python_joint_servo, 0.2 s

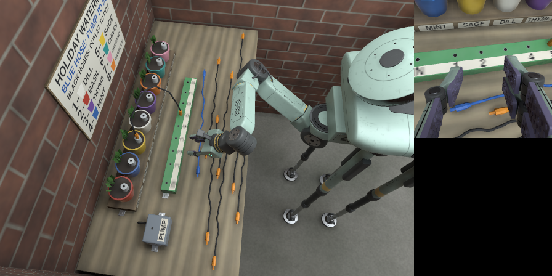R joints 27 115 -64 108 -102 113 84, 711 177 178, 65 -20 -73, -18 -98 11, 46. Torso joints 489. Base. Camera 601 621 1131, 6 -45 -89, -99 -13 0
arm.servo_j([0.470, 1.999, -1.121, 1.881, -1.784, 1.968, 1.469])
arm.gripper.move(0.046)
torso.move(0.489)
base.move(0.000, 0.000, 0.000)

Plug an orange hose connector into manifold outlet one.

arm.servo_j([0.463, 2.020, -1.125, 1.794, -1.638, 1.985, 1.532])
